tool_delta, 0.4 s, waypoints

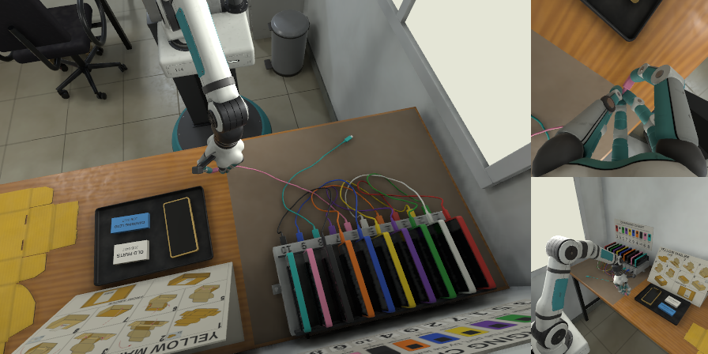R -140 726 338, -20 98 -6, 6 7 100, 1, tips 0 -6 150, 38 -12 147, 8 7 147, -2 8 151, -9 -1 151. Base. Camera 1599, -2 92 39, 100 2 0

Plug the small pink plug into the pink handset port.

R472498458536484484499t500514493i492503498m493493495r508485492l516503492 B500500500
